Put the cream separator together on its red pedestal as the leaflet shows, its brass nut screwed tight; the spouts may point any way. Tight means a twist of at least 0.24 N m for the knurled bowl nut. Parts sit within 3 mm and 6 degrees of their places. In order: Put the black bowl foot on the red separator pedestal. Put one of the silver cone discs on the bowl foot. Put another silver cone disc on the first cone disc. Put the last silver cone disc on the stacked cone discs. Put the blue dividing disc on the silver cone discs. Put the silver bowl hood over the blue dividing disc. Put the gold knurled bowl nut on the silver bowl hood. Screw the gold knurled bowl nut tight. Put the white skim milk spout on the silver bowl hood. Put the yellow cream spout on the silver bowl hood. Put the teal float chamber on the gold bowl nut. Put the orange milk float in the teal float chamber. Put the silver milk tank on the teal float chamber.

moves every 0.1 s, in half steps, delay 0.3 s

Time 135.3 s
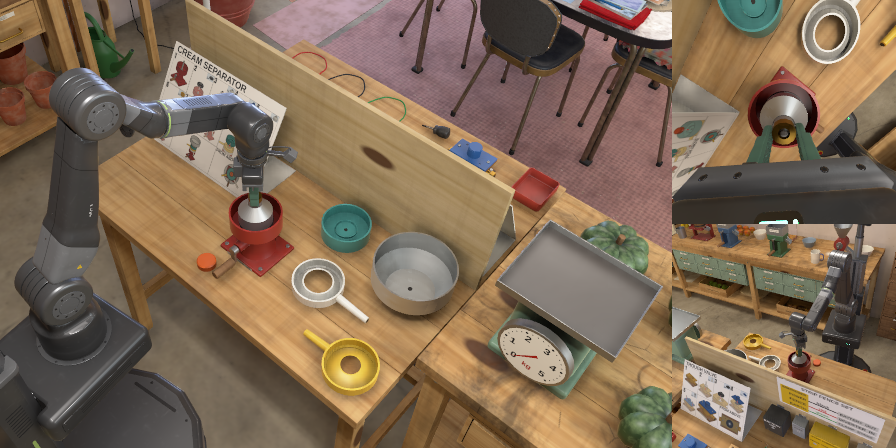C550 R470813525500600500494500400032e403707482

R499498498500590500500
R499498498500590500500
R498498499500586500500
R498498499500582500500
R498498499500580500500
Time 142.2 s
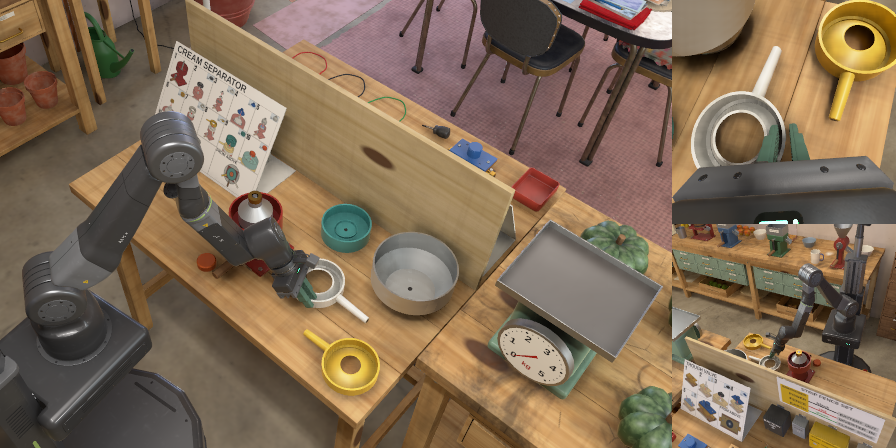C550 R506855479546587486470500405015e438724475

hold
R498500501
hold
hold
R498482501
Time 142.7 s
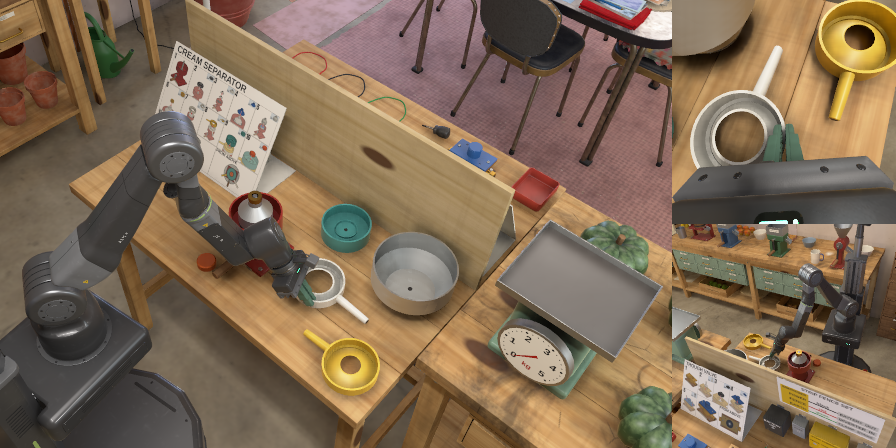C550 R506855479546587485470500405005e438724475

R498462501
R498434499
R499414498
R498400501
R496394501
R495390504
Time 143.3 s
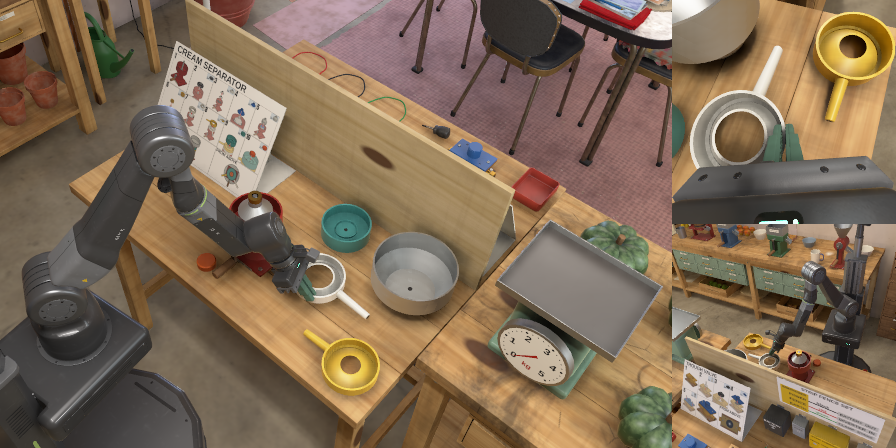C550 R506848479546588486470500405005e432720475

R491390507498498501500
R482394511498494501500
R474398520500492500500
R460408534500486500500
R447424546500482500500
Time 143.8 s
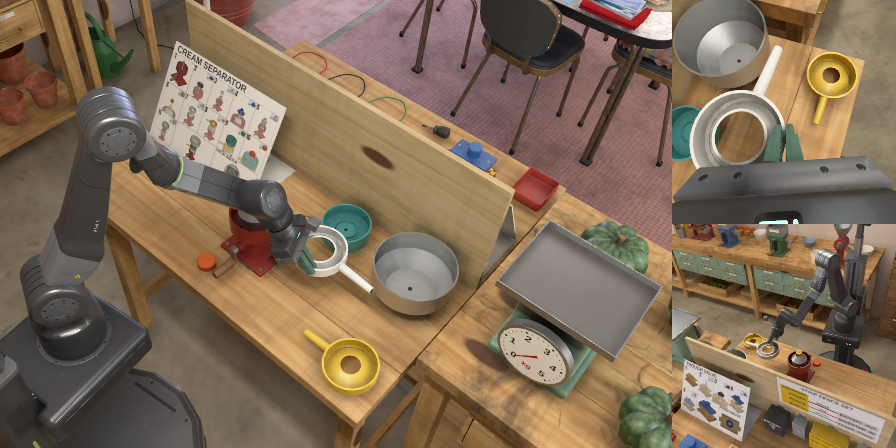C550 R506820480546587486471500404005e413708471

R434450559499476498500
R423476566502472499500
R418496569502472499500
R420504569500472500500
R434508559500476500500
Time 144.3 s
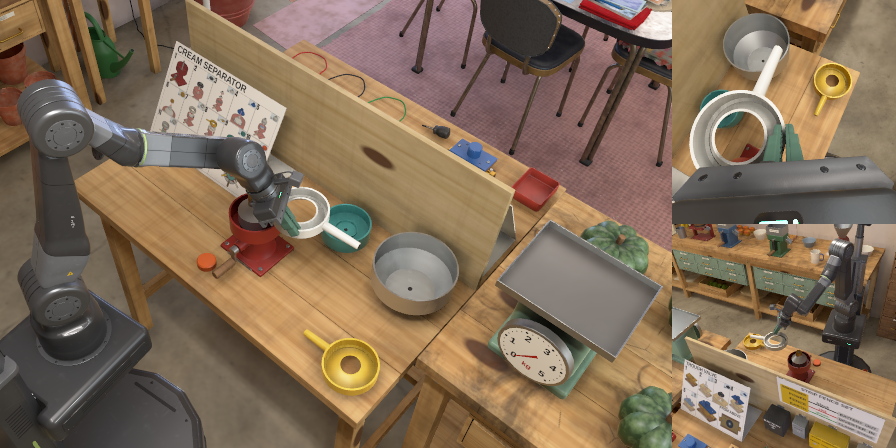C550 R492798492549587494488499401005e389700464

R449512546502480499500
R467512530502488501500
R482510516501494502500
R491504507
hold
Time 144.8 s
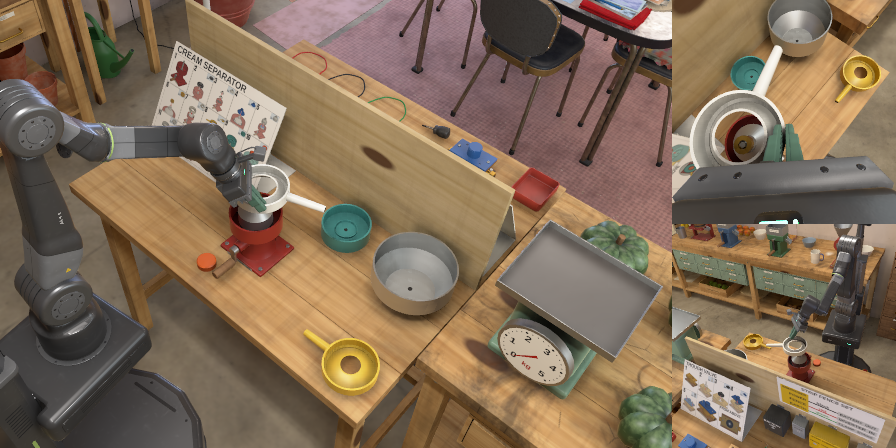C550 R475799507549587504509499400005e382699462

hold
R499500498
R499502498
R498514501
R498528501
R500546500499500498500
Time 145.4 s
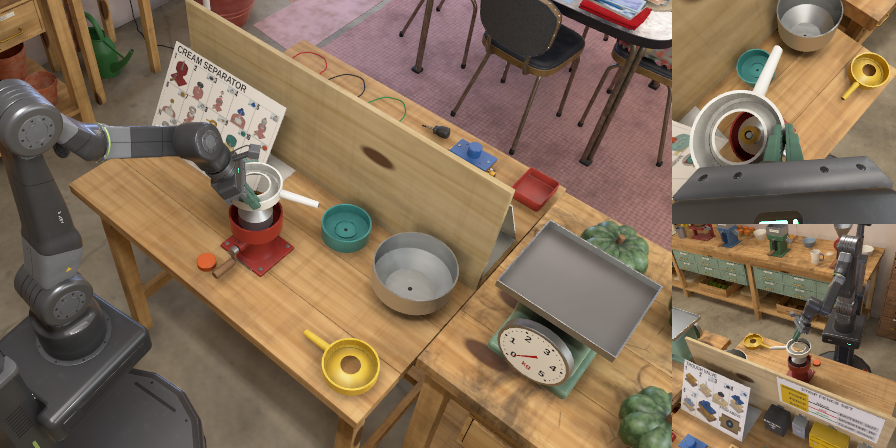C550 R473801509548587505511500401005e382699462

R500556500499500498500
R498556501
R498548499
R498534499500500500500
R498522499
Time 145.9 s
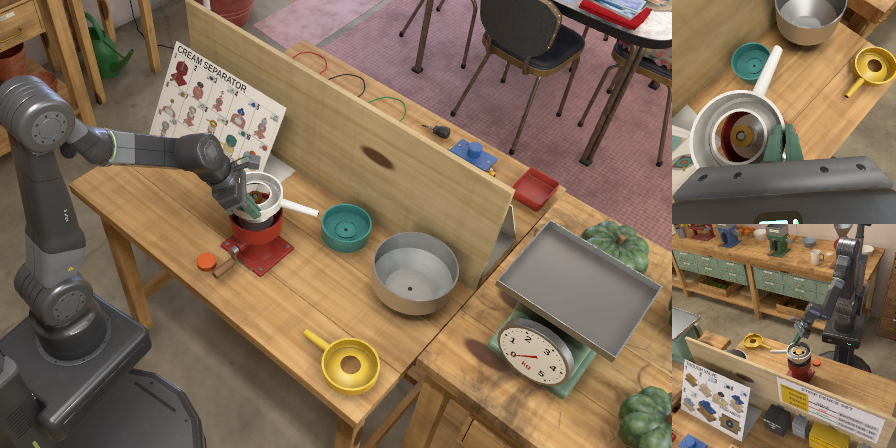C550 R473812509549587505511499401005e388700469

R500516500
R500512500
R498508499
hold
hold
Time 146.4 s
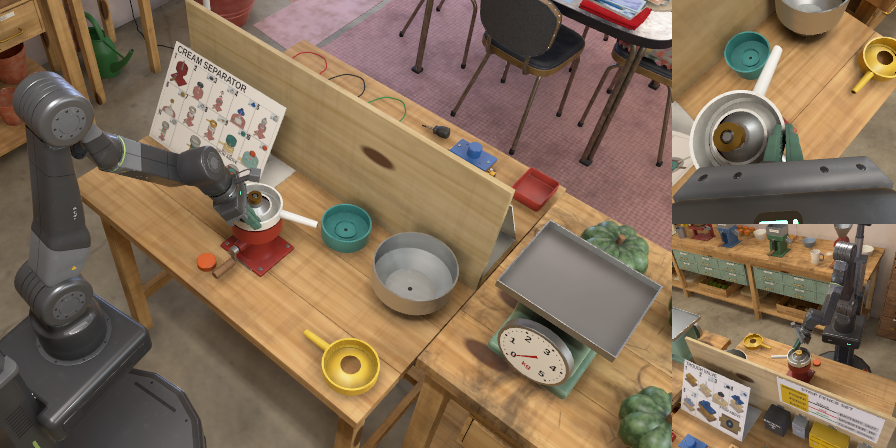C550 R473819509549587504511499401005e392702472

hold
R499500498499500498510
hold
hold
hold
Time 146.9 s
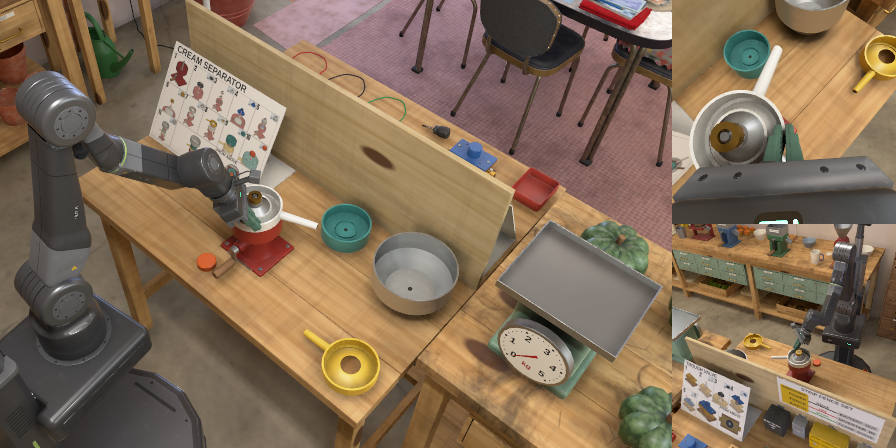C550 R473820509549587504511499401005e393702472

hold
hold
R500492500
R500478500
R500468500
R503468497
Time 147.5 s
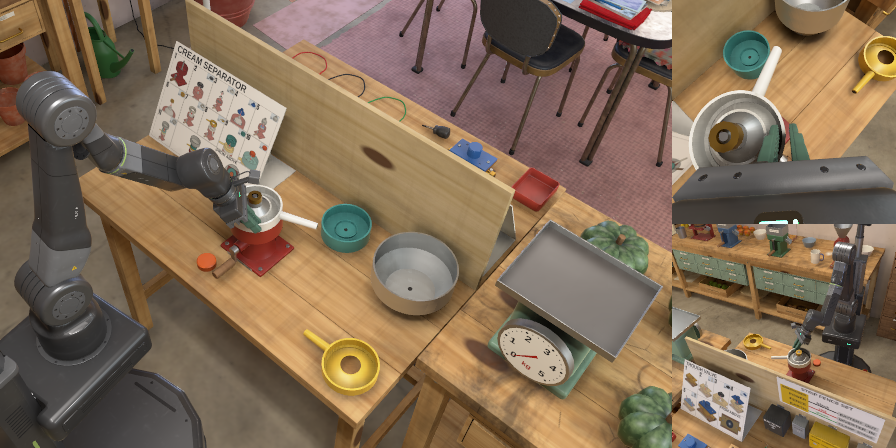C550 R473820509549587504511498401015e393702473

R517478487500504500500
R535492471500510500500
R551506454500514500503
R564512440500518500500
R571518430500520500500
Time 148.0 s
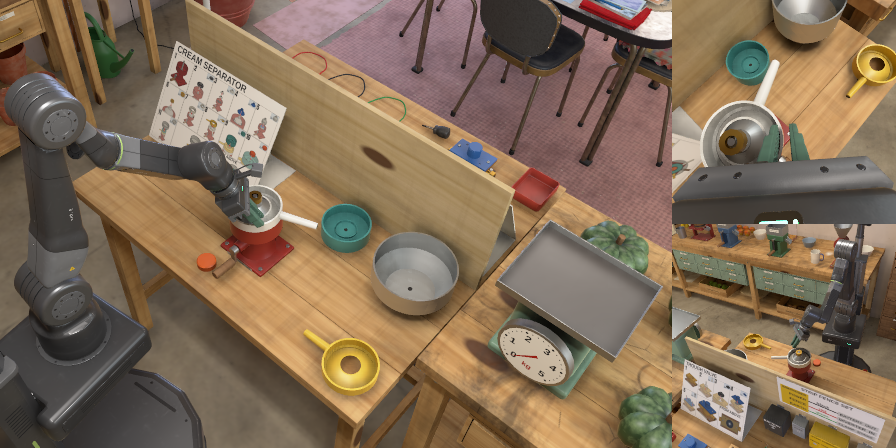C550 R476814507550587503509499400015e390701469

R573520427500522500500
R572522425500522500500
R570522426499522498500
R571524428499522498500
R571524428499522498500
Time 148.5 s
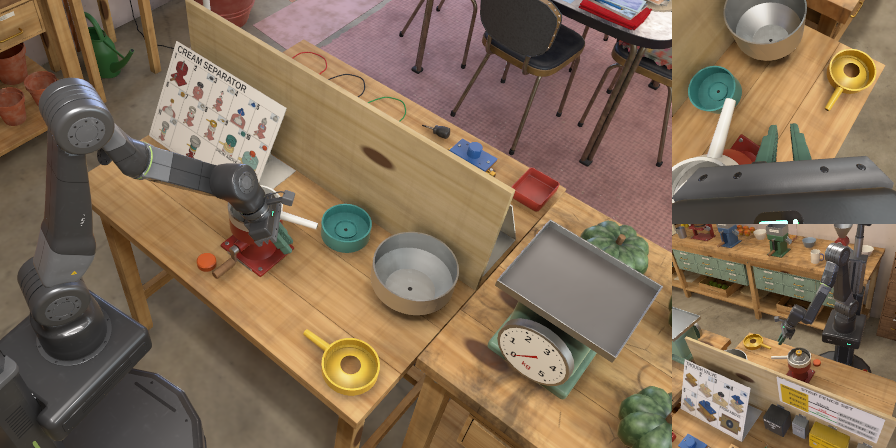C550 R494818490549587495492499400018e401704470

R571528428499520498500
R569532430499520498500
R569538435499518498500
R570544438499518498500
R566550441501516498500
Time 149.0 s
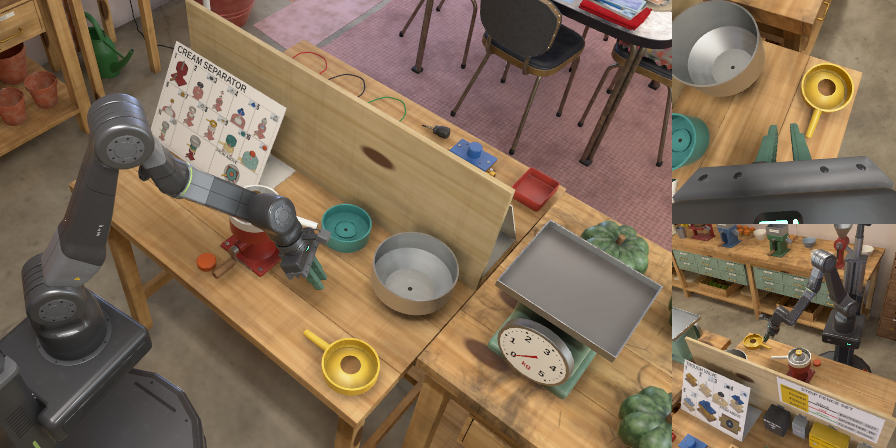C550 R513826470547587486472499404018e419710469

R562558447499512498500
R552558458499508498500
R542554471499506498500
R528540482
R516526491
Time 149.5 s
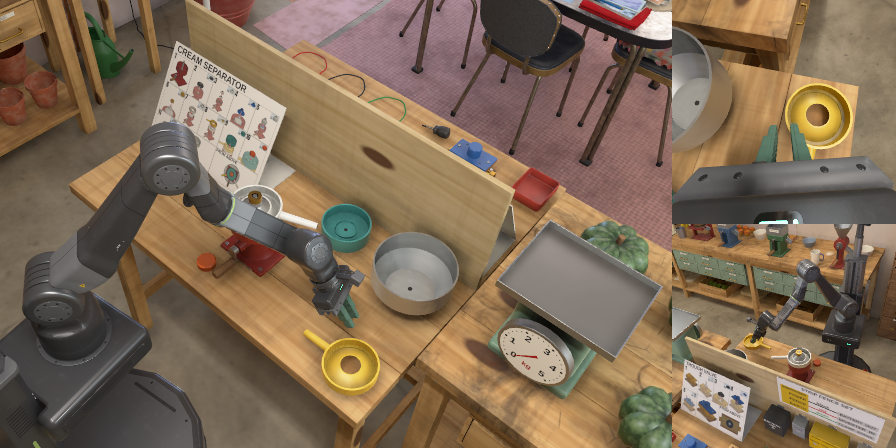C550 R531840454545587480459500409018e439722466

R507512494
hold
hold
hold
hold
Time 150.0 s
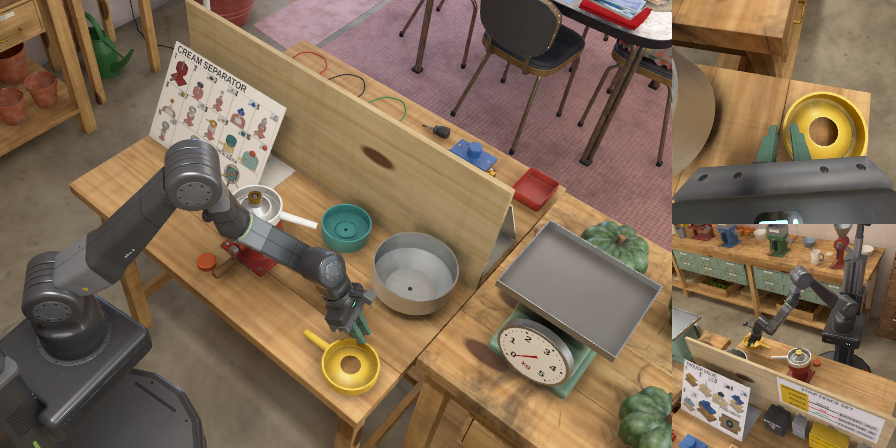C550 R538848451545587479457500410018e448731464

R498500501
hold
R498498501
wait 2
R496508501
R497520503
R497526503
R498524501
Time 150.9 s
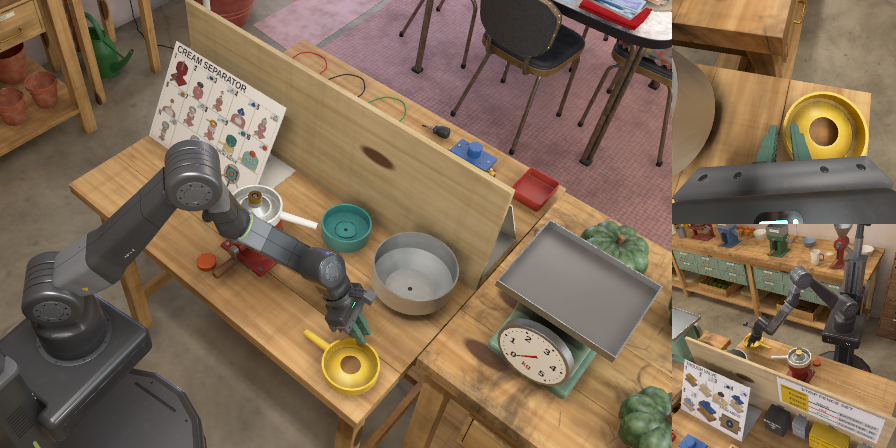C550 R538848451545587479457500409018e448731464

R498518499
R498514499
hold
hold
hold
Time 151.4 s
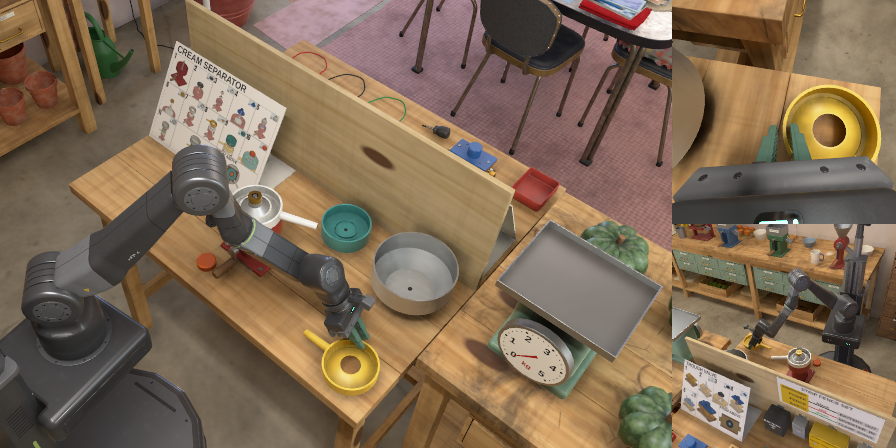C550 R537855451545587478457500410018e451735465

R498498501500500500483
hold
hold
hold
hold
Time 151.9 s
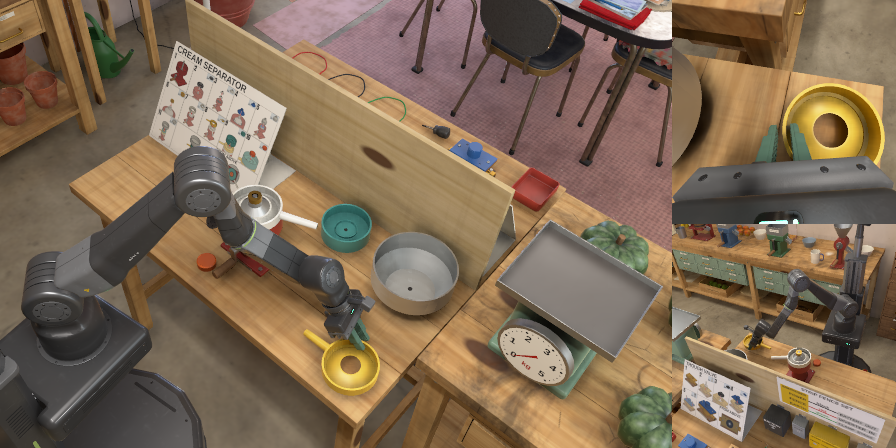C550 R537856451545587479457500409018e452735465

hold
R498498499
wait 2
R496482501
R497462503
R492436509500498500500
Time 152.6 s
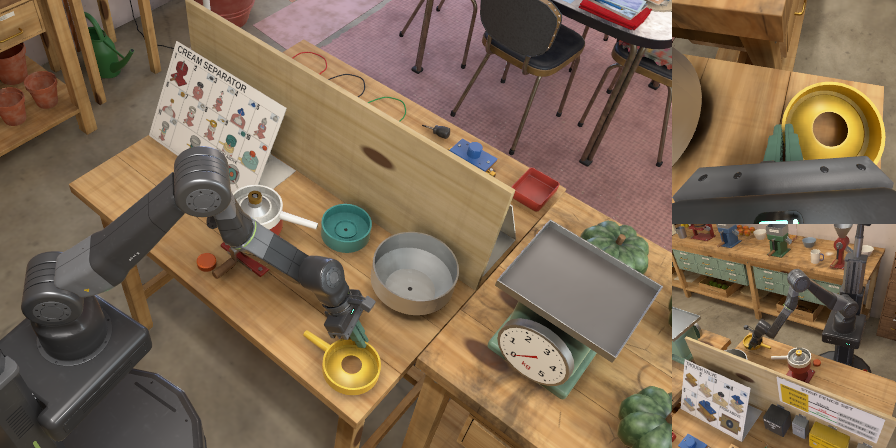C550 R537856451545587479457500409004e452735465

R484418517
R475408530500496500500
R467410543500494500500
R457418554500494500500
R451428562498494501500
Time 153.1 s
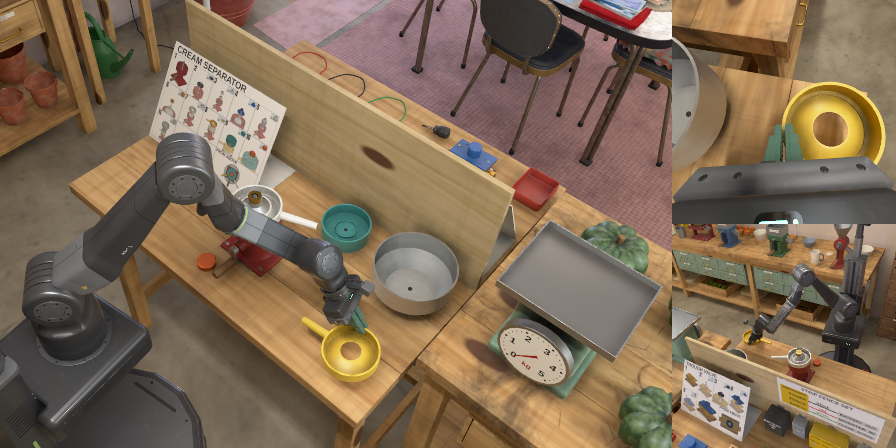C550 R535841454546587479459500409004e445728465

R447438569498492501500
R444448574501490502500
R441454577501490502500
R440460580500490500500
R438462582500490500500
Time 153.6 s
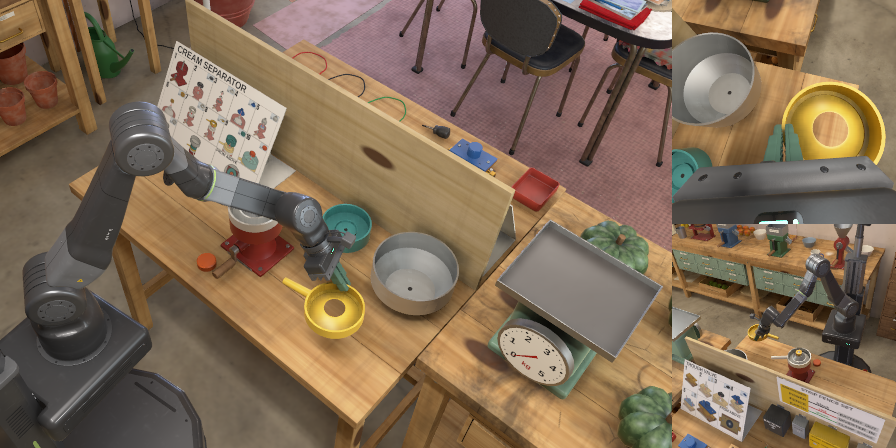C550 R522820473547587483466500406004e423713471

R438462582501490502500
R438462580501490502500
R438462580500490500500
R440462582502490499500
R440462582502490499500
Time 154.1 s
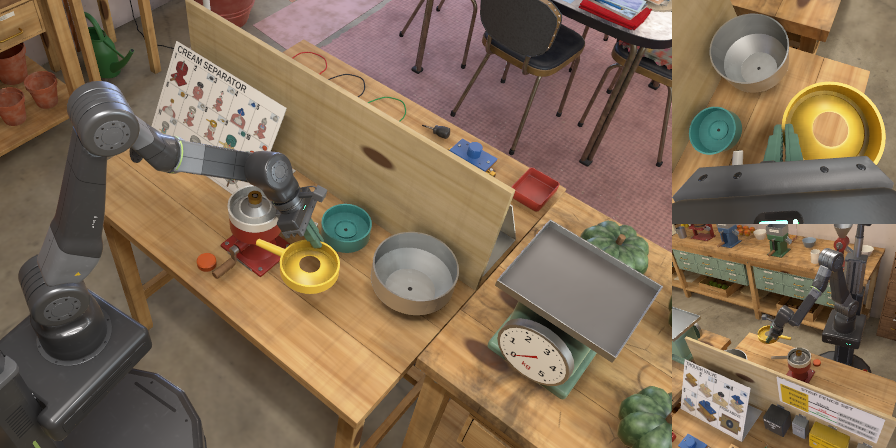C550 R508811492548587486474499404004e411708474

R440464582501490502500
R438464582501488502500
R438466582500488500500
R438470582500490500500
R439478584500490500500
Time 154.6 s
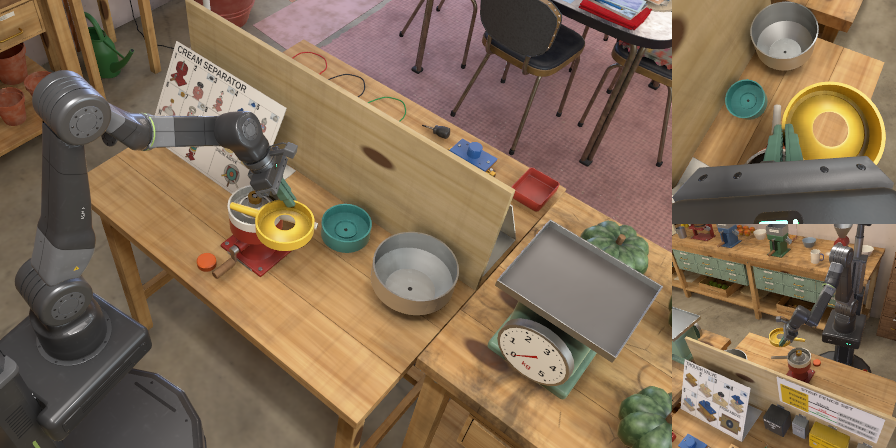C550 R492801515549587491483500401004e398704476

R440490580501490502500
R452510564501492502500
R467526543500494500500
R483528521
R493520506
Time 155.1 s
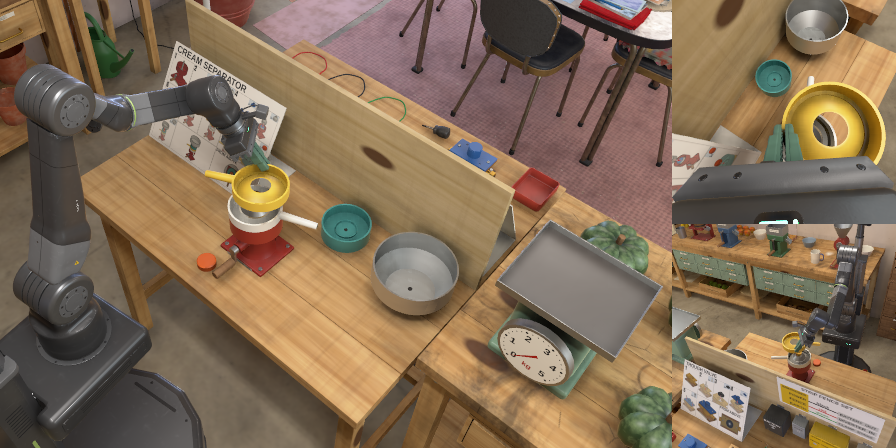C550 R474797538550587496493500400004e390703481

hold
R499500498
hold
hold
hold
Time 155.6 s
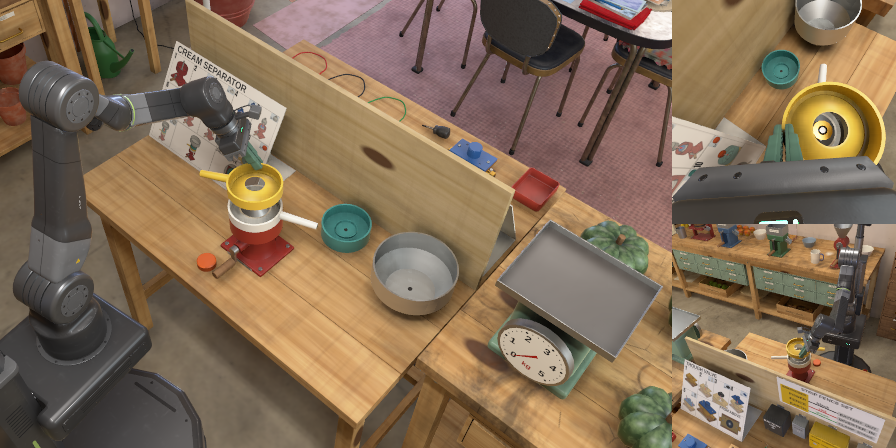C550 R472801541550587497494500400004e391704484

hold
R499500498
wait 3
R499512496502500499500
R497528497
R498540499502500499500
R496544499504500499500
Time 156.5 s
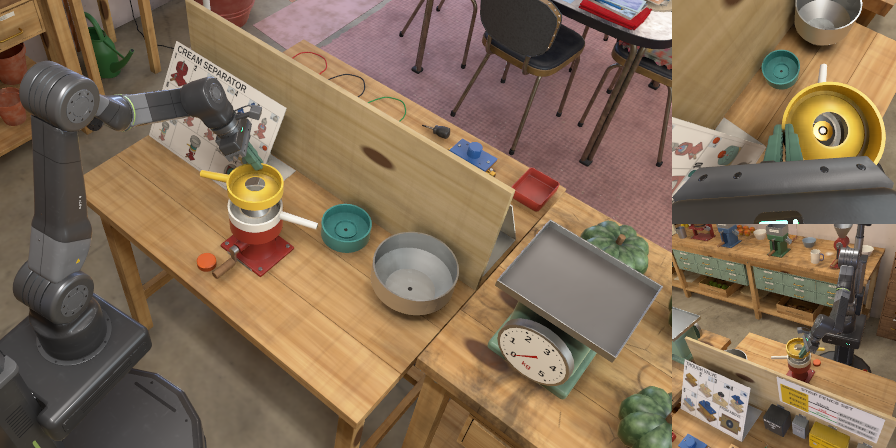C550 R472802541550587497494500400004e391704484

R497536497
R497522497
R498516499
R499512498
R499506498
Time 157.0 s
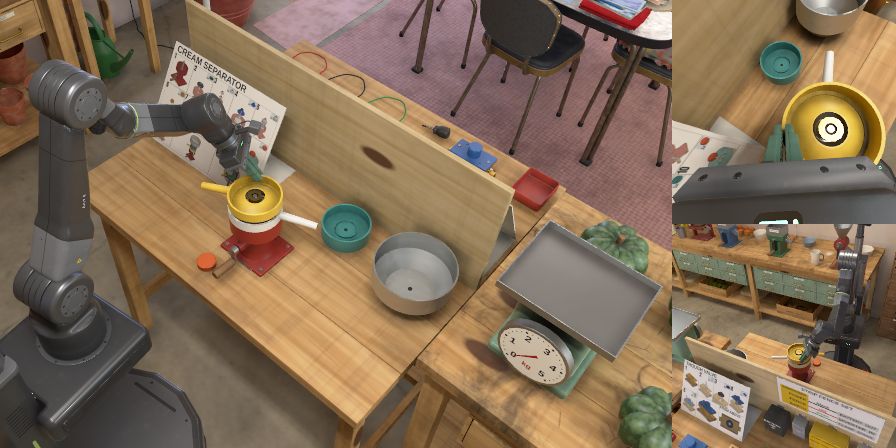C550 R472812541550586499494502400004e393706487

hold
hold
R499500498500500500513
hold
hold
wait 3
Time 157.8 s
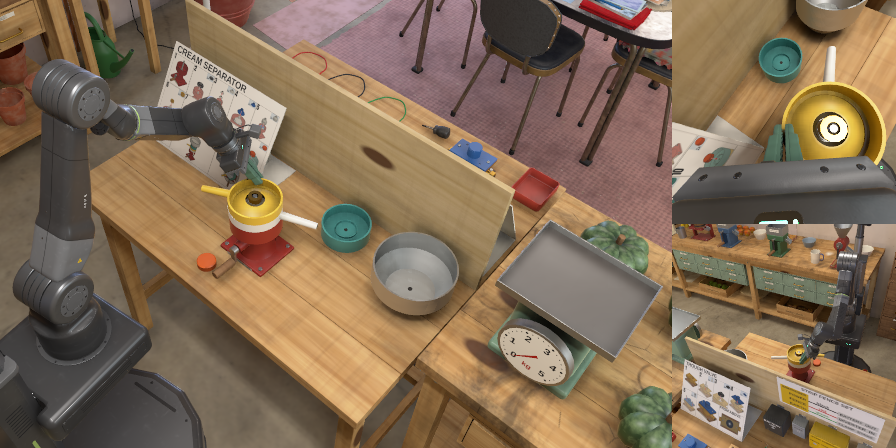C550 R472814541550587499494503400004e394707488

R498490499
R498476499
R502464499
R507462502
R523472508500498500503
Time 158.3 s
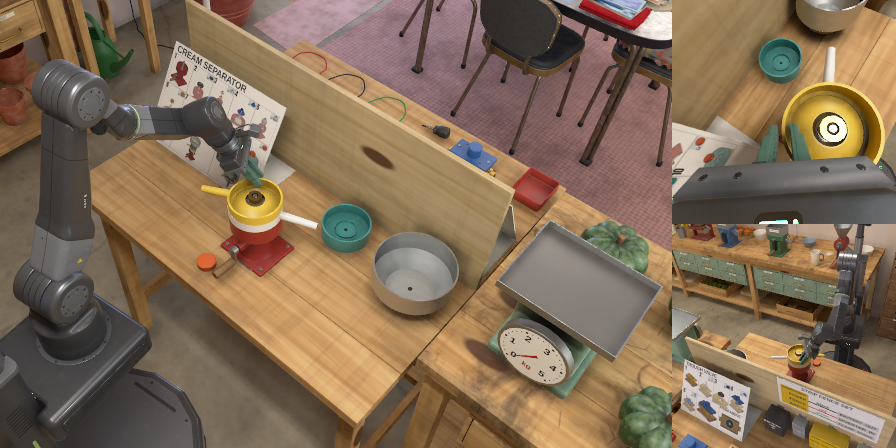C550 R472812541550587499494502400017e394706487

R548486515500496500500
R571500521498494501500
R589508527498492499500
R596516529499490498500
R595524527499490498500
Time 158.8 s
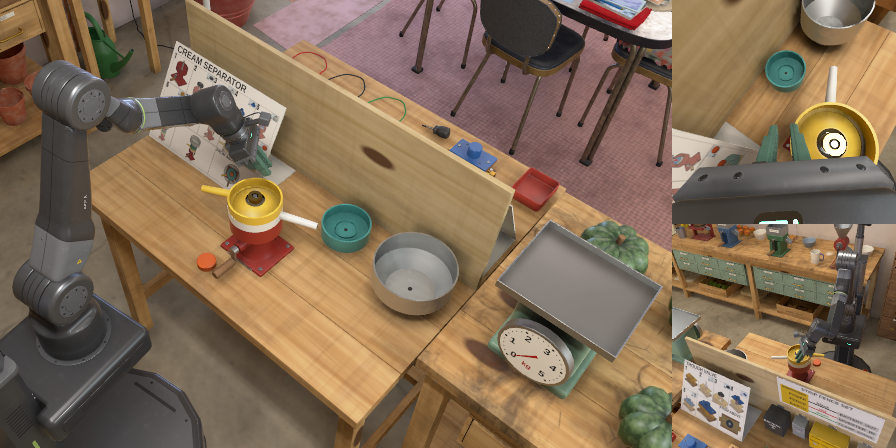C550 R480807543550587500496502400017e395706487

R590536524499492498500
R585548519499494498500
R577560515499496498500
R572570513499496498500
R565576510
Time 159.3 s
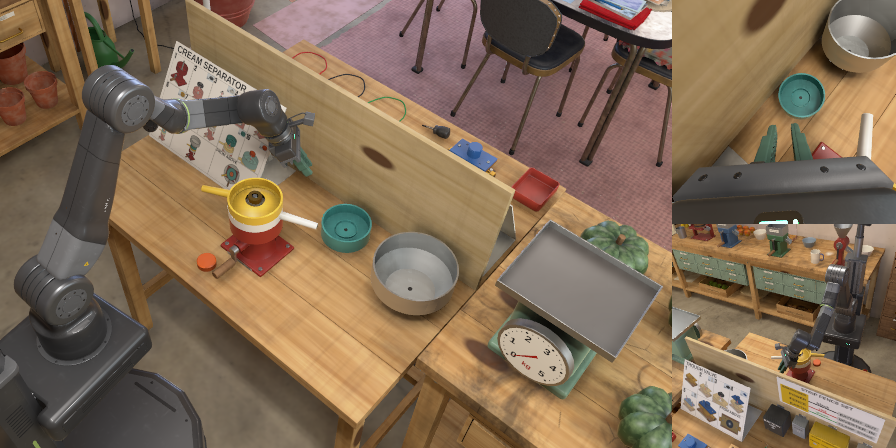C550 R505814551550586503504501400020e411717498

R561578510
R552572506
R538560504
R525542501
R515526500
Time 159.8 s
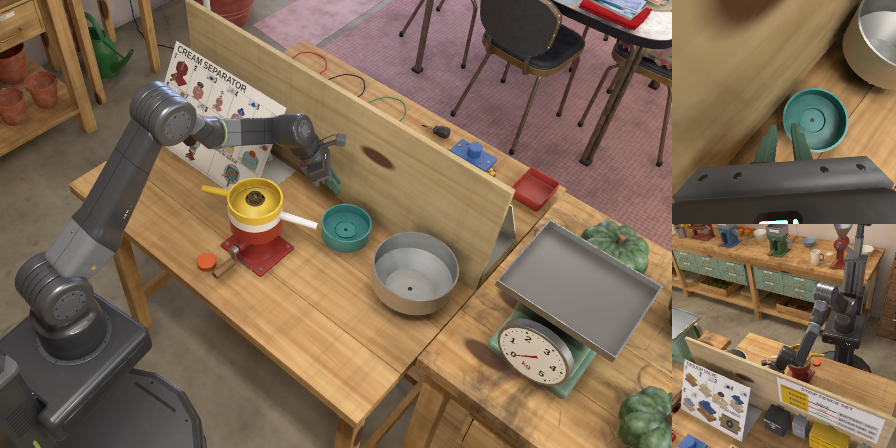C550 R524834554550586503506500400020e428733508

R506512500500498500500
hold
hold
hold
hold
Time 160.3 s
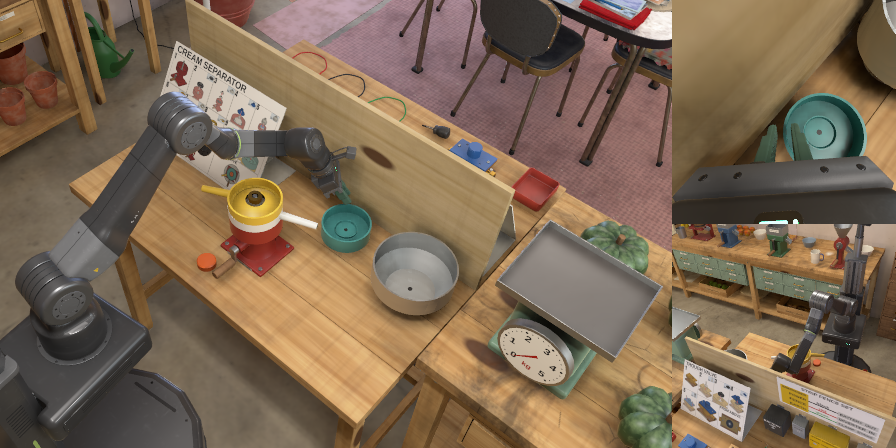C550 R529843555550586504507500400020e435742511

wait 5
R498510501
R498522501
R498526501
R498524499
R498524499
R498524499
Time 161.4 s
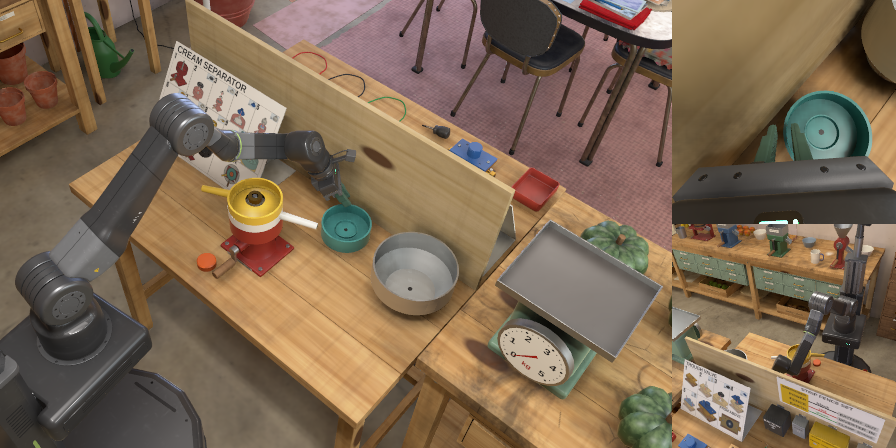C550 R529847555550586504507500400020e436744512

R498520501
R499514498
R499506498
R498500499
hold
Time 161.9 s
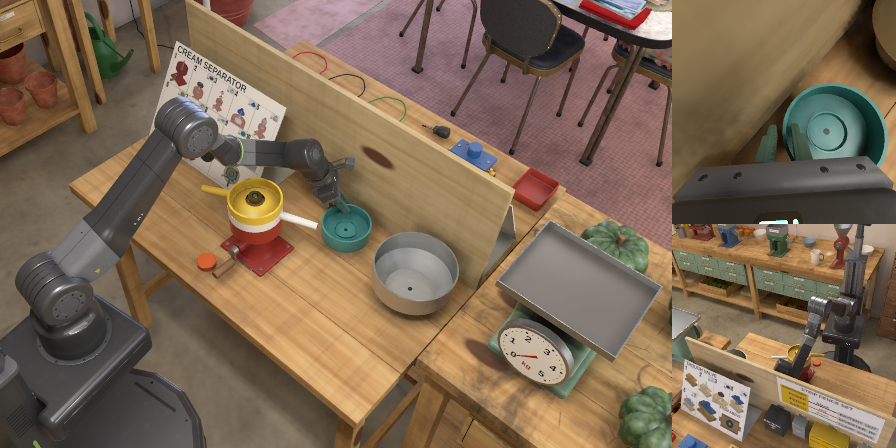C550 R529852555550586504507500400020e437747513

R498498501502500499480
hold
hold
hold
hold
hold
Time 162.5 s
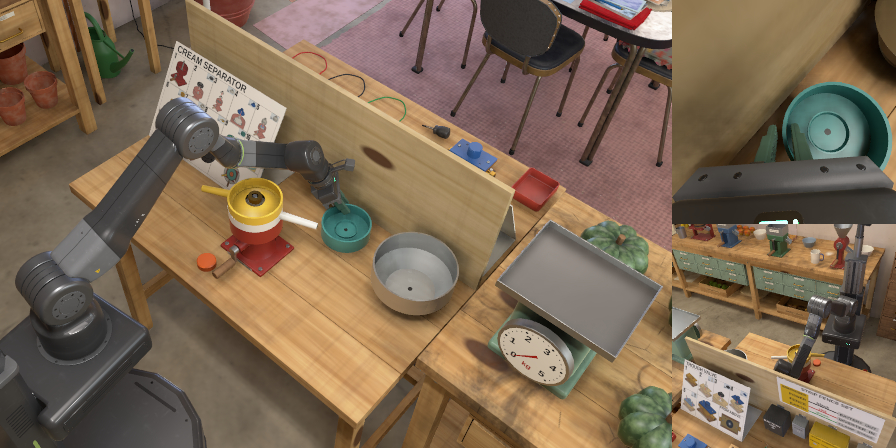C550 R529853555550586504507501400009e438747513

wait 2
R492484500
R484466502
R474440505
R469420507
R463406509500500500500
R461402509
